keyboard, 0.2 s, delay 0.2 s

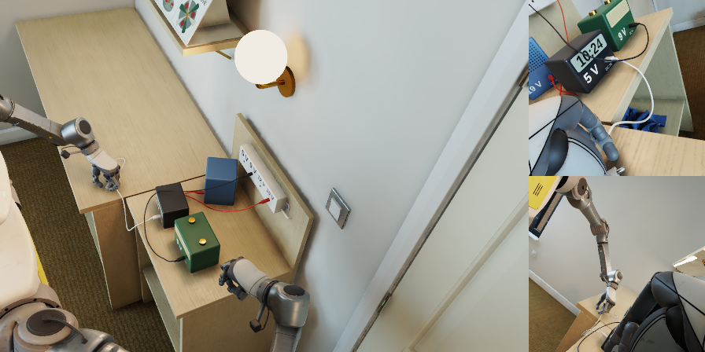R 38 1137 673, -40 87 30, -59 -49 65, 0, tips 22 48 87, 19 51 134, 6 47 80, -11 43 71. L -396 1386 1173, -4 99 -14, -95 0 30, 12, tips 16 -31 122, 18 -71 124, 6 -47 80, -11 -43 71. Base. Camera 2153, 9 73 68, 99 -13 0

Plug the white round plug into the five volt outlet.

L> d2 f3 w6 x1
